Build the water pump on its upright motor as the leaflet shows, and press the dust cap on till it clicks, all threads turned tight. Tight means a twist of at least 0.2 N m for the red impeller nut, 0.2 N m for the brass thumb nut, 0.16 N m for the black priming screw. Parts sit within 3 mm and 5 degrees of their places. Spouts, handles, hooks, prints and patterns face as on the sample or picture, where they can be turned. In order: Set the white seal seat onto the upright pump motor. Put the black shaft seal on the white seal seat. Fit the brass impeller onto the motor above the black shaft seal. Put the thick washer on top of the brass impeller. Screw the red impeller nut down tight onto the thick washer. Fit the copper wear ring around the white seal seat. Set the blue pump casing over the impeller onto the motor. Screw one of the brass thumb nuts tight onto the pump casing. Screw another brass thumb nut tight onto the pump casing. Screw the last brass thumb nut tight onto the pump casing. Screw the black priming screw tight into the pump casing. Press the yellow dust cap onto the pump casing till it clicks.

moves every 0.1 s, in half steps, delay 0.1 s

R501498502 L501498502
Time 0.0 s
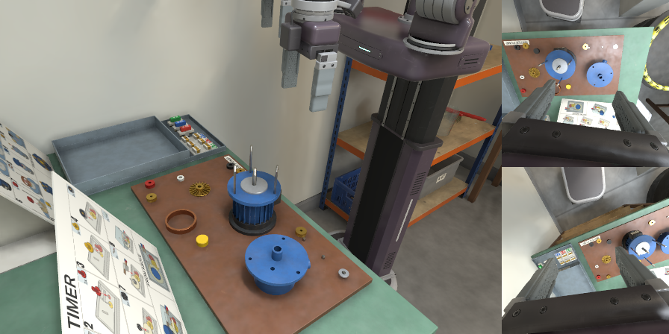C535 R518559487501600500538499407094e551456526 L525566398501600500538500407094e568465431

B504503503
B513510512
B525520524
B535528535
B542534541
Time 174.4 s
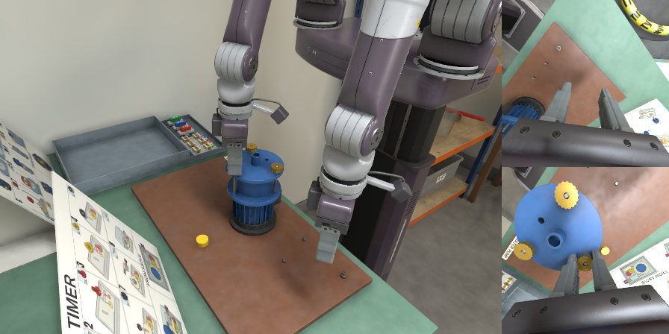C535 R496612409500600500495500400024e514499445 L537619360500600500465500406046e555496378

R502498501500586500500
R502498501500606500500
R502498501499612502500
R502498501499612502500
R502498501498614501500
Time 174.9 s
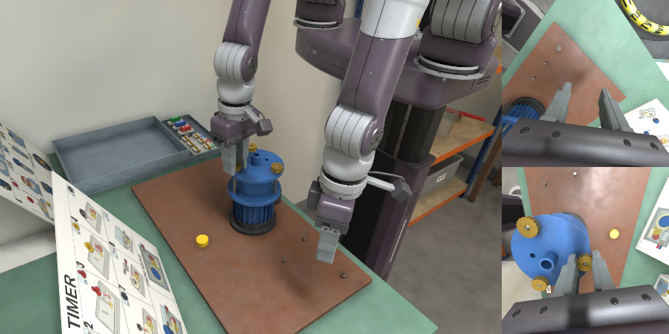C535 R496612409500600501426500433024e514499445 L537619360500600500465500406046e555496378

R502498501498614499500
R502496501498612499500
R502496501499584502500
R502496501499538502500
R502496501500510500500
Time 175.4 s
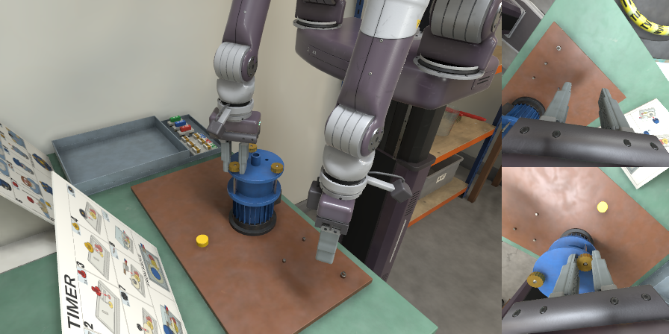C535 R496612409500600500403500523024e514499445 L537619360500600500465500406046e555496378

hold
R502496501498500499510
R502496501498472499500
R501498502500430500500
R501500504500402500500
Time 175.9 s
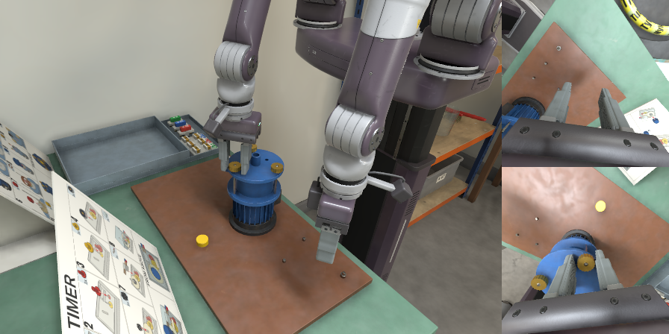C535 R496612408500600500402500521034e514498445 L538619360500600500465500406046e555496378

R501500504500394500500
R501498504500396500500
R501498502500396500500
R501498502500394500500
R501498502500394500500
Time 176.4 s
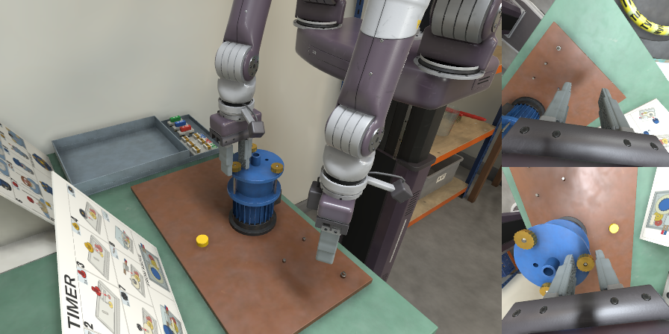C535 R496612408500600500426500433034e514498445 L537619360500600500465500406046e555496378

R499498502500394500500
R499498502501394498500
R501498504501394498500
R501498504500396500500
R501498502500396500500
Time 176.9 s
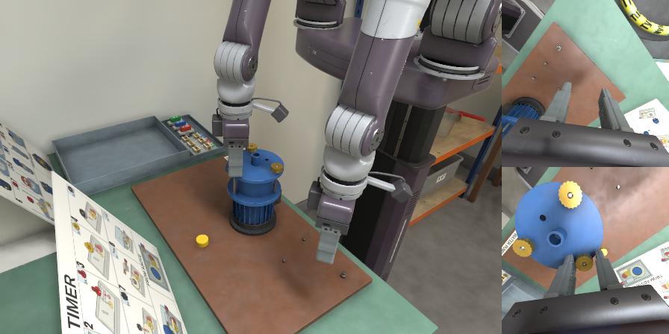C535 R496612408501600500515500401034e514499445 L537619360500600500465500406046e555496378

R501498502500394500500
R501500502500394500500
R501500502500396500500
R499498502500396500500
R499498502500394500500
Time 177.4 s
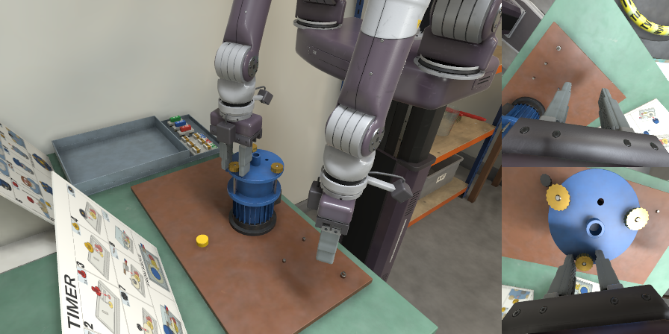C535 R496612408500600500590500457034e514499445 L537619360500600500465500406046e555496378

R501498504500394500500
R501498504500394500500
R501498502500394500500
R501498502500396500500
R501498502500394500500
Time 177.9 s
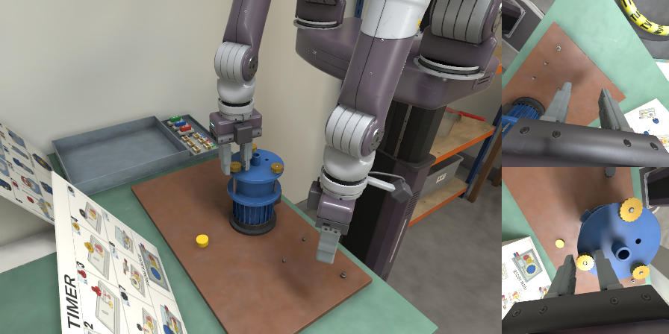C535 R496612408500600500586500551034e514499445 L537619360500600500465500406046e555496378

R499498502500394500500
R499498502500394500500
R501498504500396500500
R501498504500396500500
R501498502500394500500
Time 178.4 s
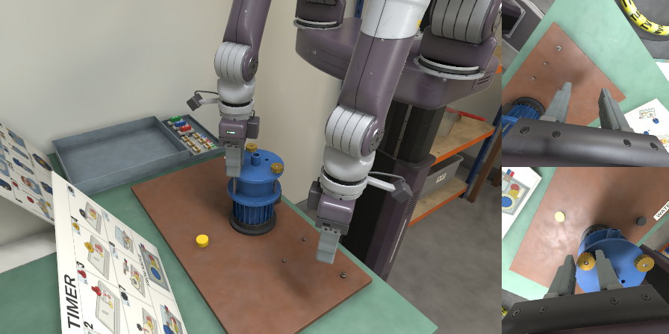C535 R496612408500600500506500600034e514499445 L537619360500600500465500406046e555496378

R501498502500394500500
R499498502500396500500
R499498502498422499500
R501500504498464499466
R501500504500520500500
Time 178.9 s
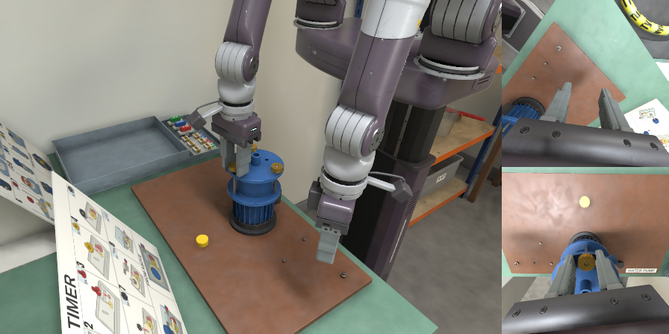C535 R496612408500600500425500566034e514498445 L537619360500600500465500406046e555496378

R503498503500574500500
R504498501500604500500
R504498501500614500500
R504498501500616500500
R504498501500618500500
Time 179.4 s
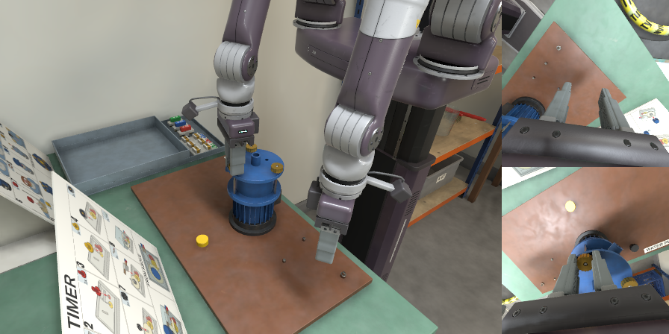C535 R496612409500600500477500597025e514498445 L537619360500600500465500406046e555496378

R504498501500616500500
R504498501500614500500
R504498499500616500500
R504498499500616500500
R504498499500616500500
